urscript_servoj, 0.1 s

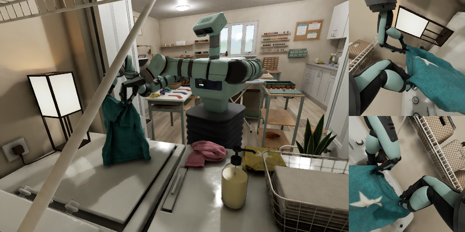R joints 63 29 -14 86 61 -83 24, 656 -134 326, 48 5 -87, 75 50 44, 0, tips 13 29 104, 19 40 105, 4 39 105. L joints 92 32 -67 79 67 -62 41, 630 -34 295, 49 7 -87, -63 71 -30, 0, tips 13 -33 105, 18 -44 106, 2 -41 106. Torso joints 342. Base. Camera 976 555 470, -68 -65 -35, -67 74 -6
servoj([1.1034, 0.5049, -0.2457, 1.4983, 1.0586, -1.4539, 0.4122]) # right
rq_move(255) # right
set_thumb([0.013, 0.029, 0.104]) # right
set_index([0.019, 0.040, 0.105]) # right
set_middle([0.004, 0.039, 0.105]) # right
servoj([1.6081, 0.5651, -1.1742, 1.3740, 1.1657, -1.0836, 0.7203]) # left
rq_move(255) # left
set_thumb([0.013, -0.033, 0.105]) # left
set_index([0.018, -0.044, 0.106]) # left
set_middle([0.002, -0.041, 0.106]) # left
set_torso([0.342])
set_base([0.000, 0.000, 0.0000])

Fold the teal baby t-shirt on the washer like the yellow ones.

servoj([1.1362, 0.5141, -0.2330, 1.4431, 1.0164, -1.3981, 0.3779]) # right
set_thumb([0.016, 0.052, 0.094]) # right
set_index([0.015, 0.023, 0.097]) # right
set_middle([0.004, 0.030, 0.100]) # right
servoj([1.6354, 0.5160, -1.1638, 1.2533, 1.1796, -1.0104, 0.5895]) # left
set_thumb([0.016, -0.060, 0.092]) # left
set_index([0.016, -0.024, 0.097]) # left
set_middle([0.005, -0.030, 0.100]) # left
set_base([0.000, 0.000, -0.0002])
